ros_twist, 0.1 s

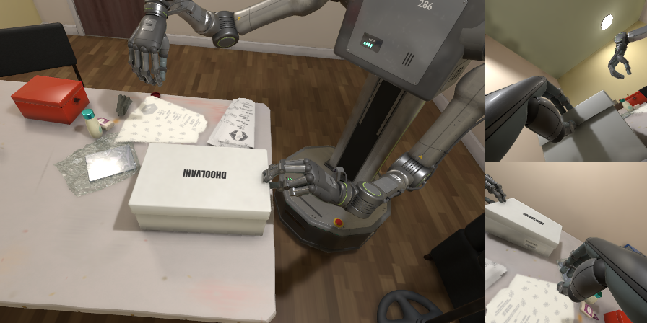R 709 -369 916, 7 13 -99, 77 63 14, 18, tips 17 38 148, 25 74 149, 5 74 149, -15 75 145, -33 77 130. L 645 72 833, 71 -61 -35, -27 21 -94, 22, tips 19 -36 148, 28 -75 150, 7 -75 149, -12 -51 67, -26 -50 60. Camera 997 336 1367, -46 -49 -74, -78 62 7

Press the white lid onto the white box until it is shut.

right_twist: {linear: {x: 0.038, y: 0.211, z: 0.005}, angular: {x: -0.02, y: 0.08, z: -0.12}}
right_gripper: {position: 0.030}
right_thumb: {thumb_x: 0.000, thumb_y: 0.000, thumb_z: 0.000}
right_index: {index_x: 0.000, index_y: 0.000, index_z: 0.000}
right_middle: {middle_x: 0.000, middle_y: 0.000, middle_z: 0.000}
right_ring: {ring_x: 0.000, ring_y: 0.000, ring_z: 0.000}
right_little: {little_x: 0.000, little_y: 0.000, little_z: 0.000}
left_twist: {linear: {x: 0.000, y: -0.001, z: 0.000}, angular: {x: 0.00, y: 0.00, z: 0.00}}
left_gripper: {position: 0.007}
left_thumb: {thumb_x: 0.000, thumb_y: 0.000, thumb_z: 0.000}
left_index: {index_x: 0.000, index_y: 0.000, index_z: 0.000}
left_middle: {middle_x: 0.000, middle_y: 0.000, middle_z: 0.000}
left_ring: {ring_x: 0.000, ring_y: 0.000, ring_z: 0.000}
left_little: {little_x: 0.000, little_y: 0.000, little_z: 0.000}
